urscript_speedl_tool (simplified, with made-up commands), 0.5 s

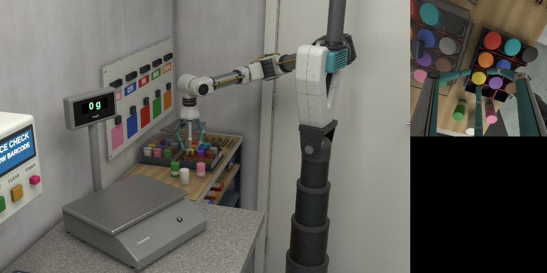R -62 808 2016, 0 100 0, 89 0 -46, 46, tips 0 -29 199, 25 15 199, -25 15 199. Base. Camera 878, 0 35 94, 100 0 0

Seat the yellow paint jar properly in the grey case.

speedl(in_tool([0.000, 0.000, 0.000, 0.00, 0.00, 0.00]), a=5)
rq_move(205)
set_thumb([0.000, 0.011, 0.000])
set_index([-0.011, -0.005, 0.000])
set_middle([0.012, -0.007, 0.000])
set_base([0.000, 0.000, 0.000])
